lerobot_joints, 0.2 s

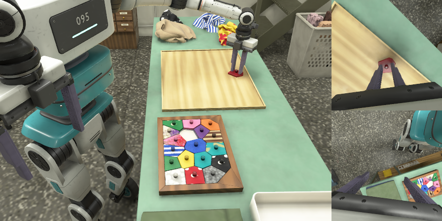R joints 114 75 -84 130 -65 108 -120, 299 -300 310, 0 0 -100, 0 100 0, 128. L joints 64 65 -75 49 88 -76 -120, 457 620 34, 0 0 -100, 97 -23 0, 30. Torso joints 402. Base. Camera 662 -503 687, -36 68 -64, 89 46 -2
{"right_j1.pos": 114.0, "right_j2.pos": 74.8, "right_j3.pos": -83.7, "right_j4.pos": 130.1, "right_j5.pos": -65.2, "right_j6.pos": 107.8, "right_j7.pos": -120.3, "right_grip.pos": 100, "left_j1.pos": 63.9, "left_j2.pos": 65.2, "left_j3.pos": -75.3, "left_j4.pos": 49.1, "left_j5.pos": 87.8, "left_j6.pos": -76.0, "left_j7.pos": -120.4, "left_grip.pos": 23, "t1.pos": 401.6, "forward.pos": 0.0, "left.pos": 0.0, "turn_left.pos": 0.0}

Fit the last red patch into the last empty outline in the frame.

{"right_j1.pos": 114.1, "right_j2.pos": 74.7, "right_j3.pos": -83.7, "right_j4.pos": 130.1, "right_j5.pos": -65.2, "right_j6.pos": 107.8, "right_j7.pos": -120.3, "right_grip.pos": 100, "left_j1.pos": 63.9, "left_j2.pos": 65.1, "left_j3.pos": -75.3, "left_j4.pos": 49.0, "left_j5.pos": 87.8, "left_j6.pos": -76.0, "left_j7.pos": -120.5, "left_grip.pos": 0, "t1.pos": 401.6, "forward.pos": -0.1, "left.pos": -0.1, "turn_left.pos": 0.0}
